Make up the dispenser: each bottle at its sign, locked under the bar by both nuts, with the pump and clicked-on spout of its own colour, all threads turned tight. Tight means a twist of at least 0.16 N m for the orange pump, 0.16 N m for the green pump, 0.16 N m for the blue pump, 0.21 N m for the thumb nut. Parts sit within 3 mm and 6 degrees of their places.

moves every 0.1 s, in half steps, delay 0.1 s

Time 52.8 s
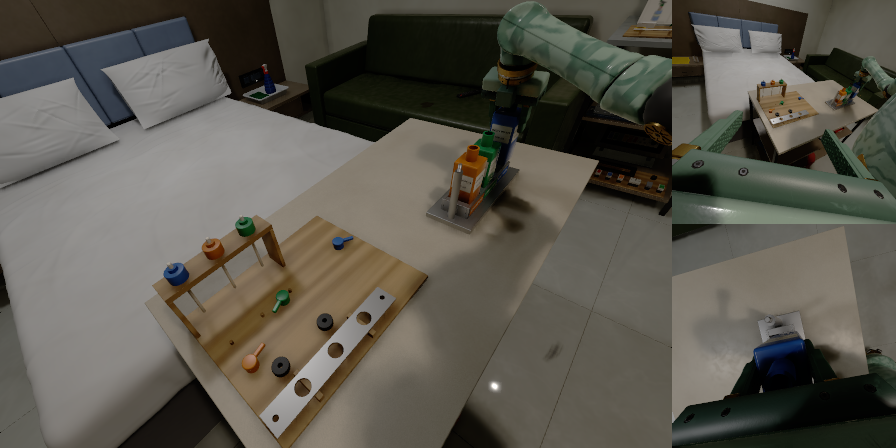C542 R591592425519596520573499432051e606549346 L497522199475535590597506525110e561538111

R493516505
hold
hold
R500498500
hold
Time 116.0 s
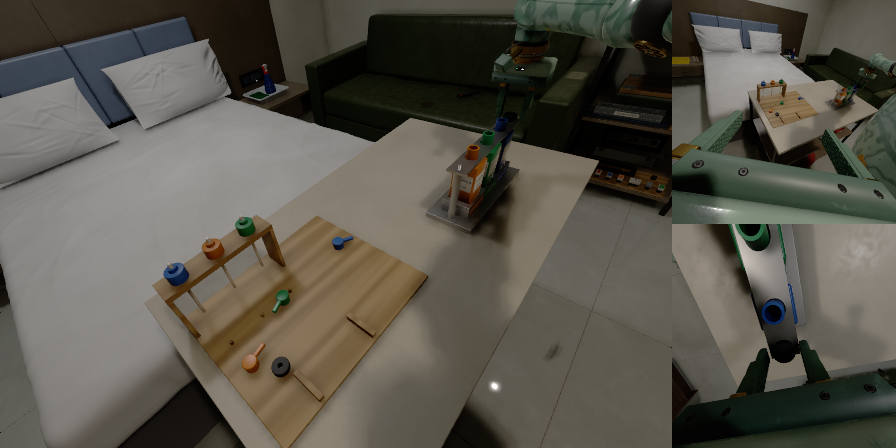C542 R598590434500600500414500550042e602527362 L497522199475535590597506525110e561538111

R500496500499388499500
R500496500500388497500
R500496500501388499500
R501496499500388500500
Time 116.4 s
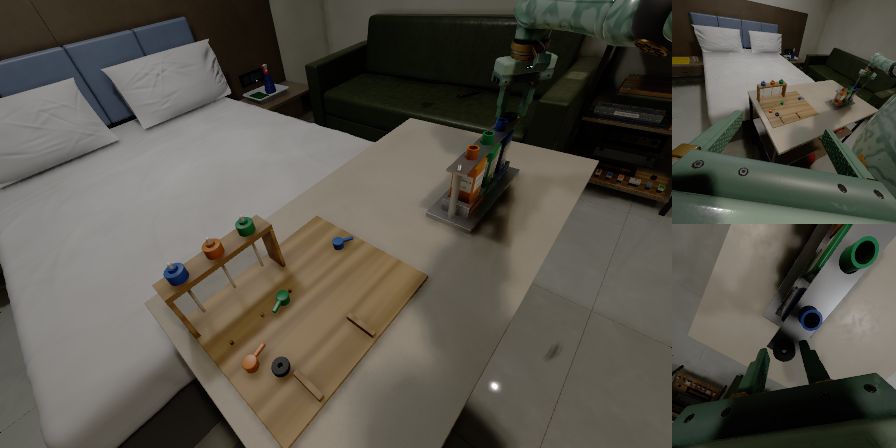C542 R597590434501600500402501482042e602527362 L497522199475535590597506525110e561538111

R500496500500388500500
R499496501499388499500
R500496500499388499500
R500494500500388500500
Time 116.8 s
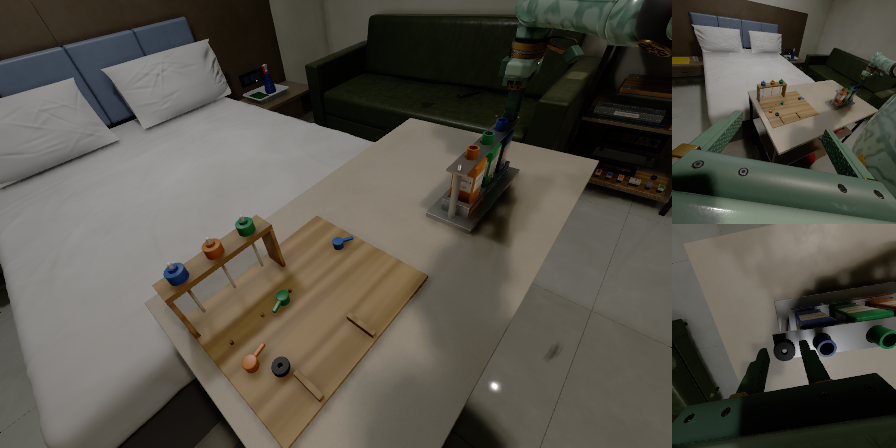C542 R598589434500600500446500416042e602527362 L497522199475535590597506525110e561538111

R501496499500388500500
R501496499500388500500
R500496500501388499500
R500496500501388499500
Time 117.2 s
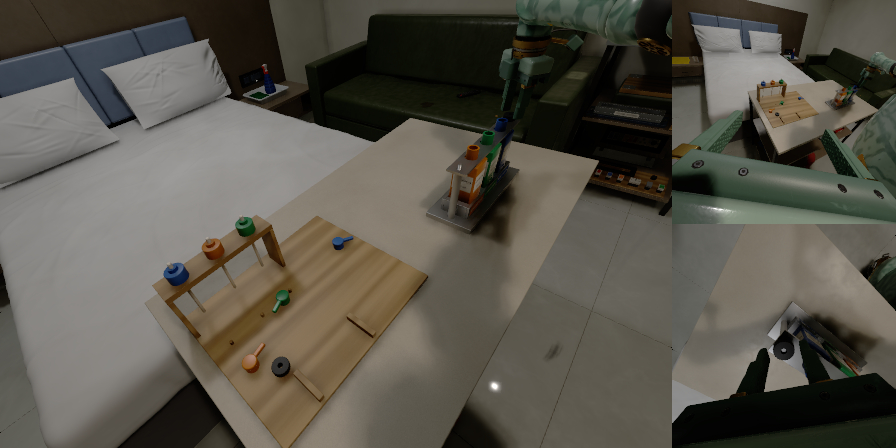C542 R598588434500600500524500403042e602526362 L497522199475535590597506525110e561538111

R500492500500394500500
R500474500500432500500
R497454497500474500500e507500498
R487438485500494500500e511516488
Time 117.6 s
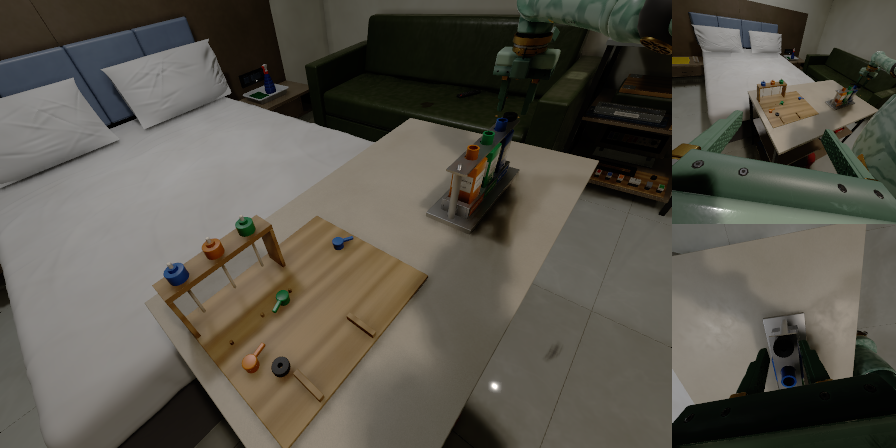C542 R597584434500600500581500442042e604526361 L497522199475535590597506525110e561538111

R470434467501496499506e523522481
R448454447501488499500
R432480429501480499500
R426504421503474500500
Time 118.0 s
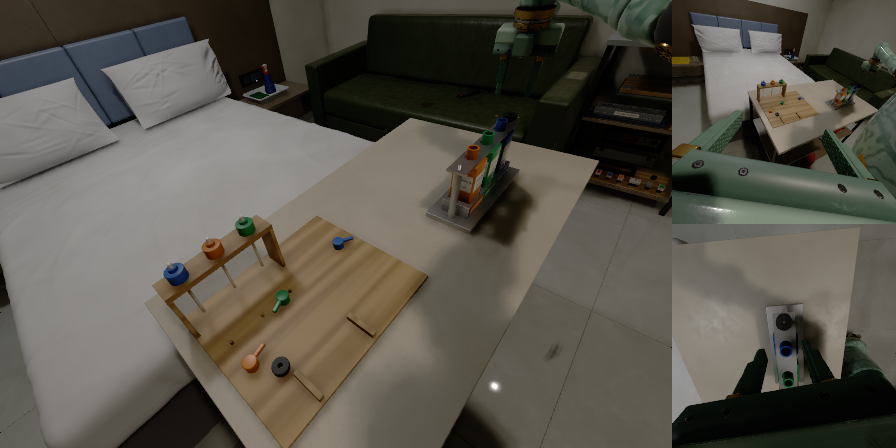C542 R589573426501600502585500448048e610532356 L497522199475535590597506525110e561538111

R425514422504468501500
R426520424504464501500
R425520425504462501500e507536471
R426520427504462501500
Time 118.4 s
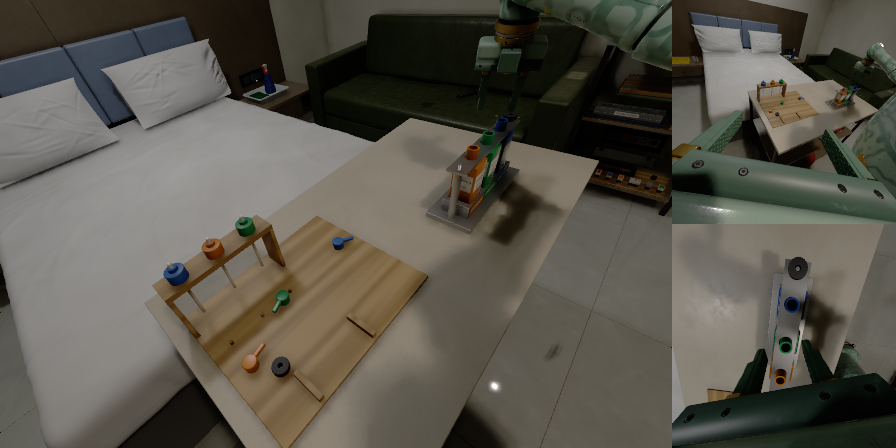C542 R576575413501600506594501466048e614537350 L497522199475535590597506525110e561538111

R428520428506462503500
R428520428507462504500
R428520428509462502500e489536476
R428520428509462502500e484536479
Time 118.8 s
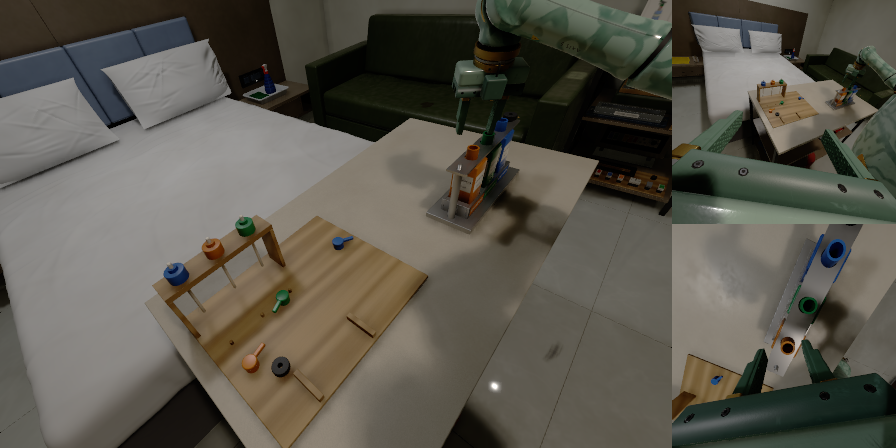C542 R561579398498599512600503494048e614544345 L497522199475535590597506525110e561538111

R426520429507464504500e482534481
R426520429507464504500e481532482
R428520431507462504500e477532484
R429522429507462504500e475532483
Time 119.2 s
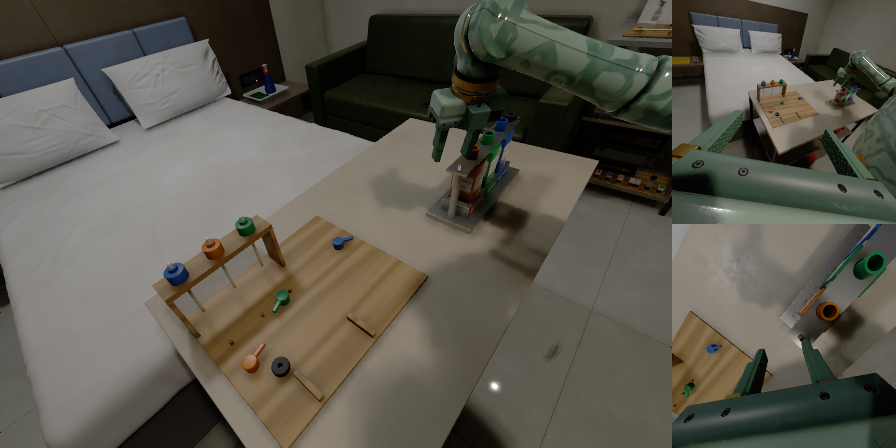C542 R545584383492598517598504521048e611551341 L497522199475535590597506525110e561538111

R429522429509462505500e472532483
R426520429509462505500e470530483
R426520429507464507500e467528486
R428520431507464507500e467526486
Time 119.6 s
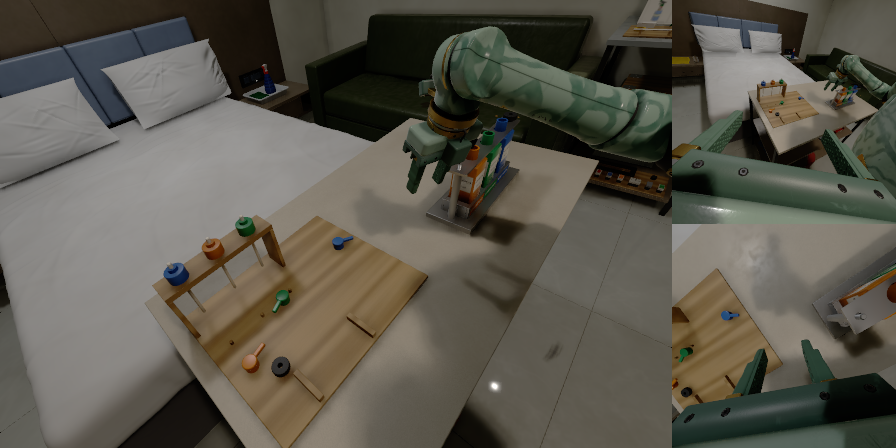C542 R530588369485597520588504547048e605557338 L497522199475535590597506525110e561538111

R429524429507462507500e467526486
R428522428507462507500e464522486
R428522428507462507500e461520489
R429524429506464508500e461518492
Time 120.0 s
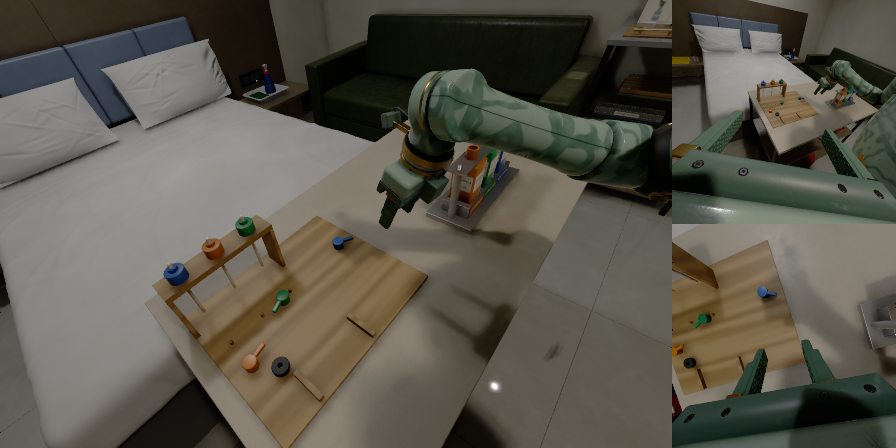C542 R513594352474594520569504572048e595563334 L497522199475535590597506525110e561538111

R429526429506464508500e460516493
R428524428506462508500e457514493
R428524428505462507500e454512493
R429526427505462507500e450512495
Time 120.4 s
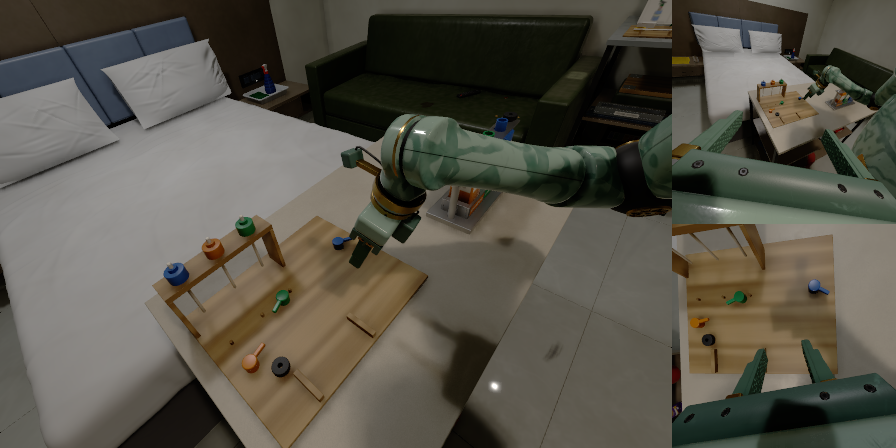C542 R497599337464592516547503588048e586567333 L497522199475535590597506525110e561538111

R428526425505462507500e447512492
R426528424503464506500e441512487
R426528424503470506500e437512480
R429528427502476504500e435512473
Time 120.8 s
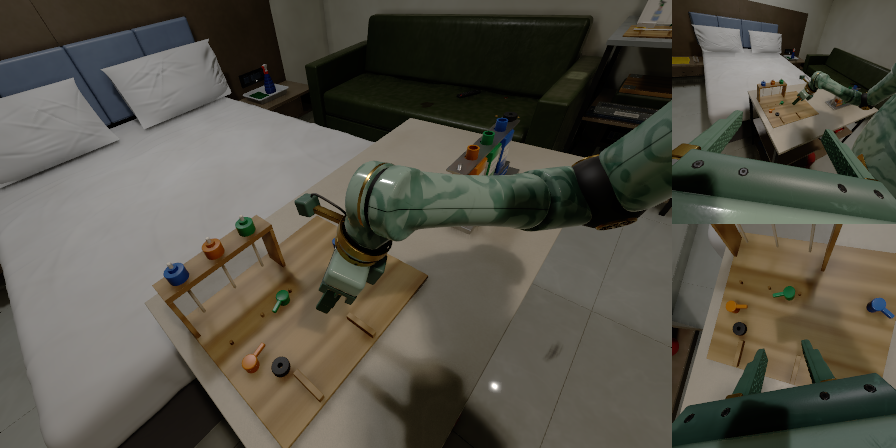C542 R484604323458590510525501597048e576569331 L497522199475535590597506525110e561538111

R433524431500484503500e436512466
R445520444499492501500e449510467
R462516462499496501500
R481508480
